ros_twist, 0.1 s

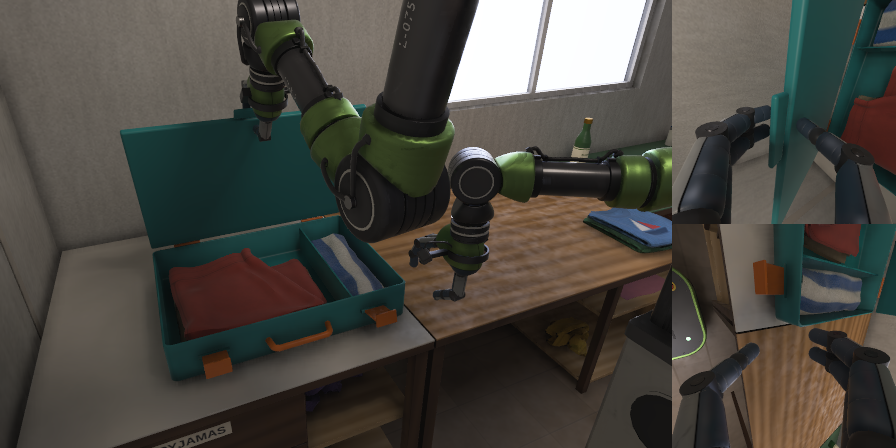R 325 34 147, 57 5 -82, 82 6 57, 54, tips 0 -36 145, 12 35 147, -12 35 147. L 618 259 406, 85 -4 -53, -53 2 -85, 26, tips 0 23 145, 12 -20 146, -12 -22 146. Base. Camera -229 485 620, 80 -38 -46, -43 -90 -1

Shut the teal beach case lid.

right_twist: {linear: {x: 0.000, y: 0.000, z: 0.000}, angular: {x: 0.00, y: 0.00, z: 0.00}}
right_gripper: {position: 0.055}
right_thumb: {thumb_x: 0.000, thumb_y: 0.000, thumb_z: 0.000}
right_index: {index_x: 0.000, index_y: 0.000, index_z: 0.000}
right_middle: {middle_x: 0.000, middle_y: 0.000, middle_z: 0.000}
left_twist: {linear: {x: -0.107, y: 0.004, z: -0.048}, angular: {x: 0.00, y: 0.00, z: 0.00}}
left_gripper: {position: 0.023}
left_thumb: {thumb_x: 0.000, thumb_y: -0.031, thumb_z: -0.011}
left_index: {index_x: 0.000, index_y: 0.032, index_z: -0.011}
left_middle: {middle_x: 0.000, middle_y: 0.018, middle_z: -0.012}
cmd_vel: {linear: {x: 0.000, y: 0.000}, angular: {z: 0.00}}
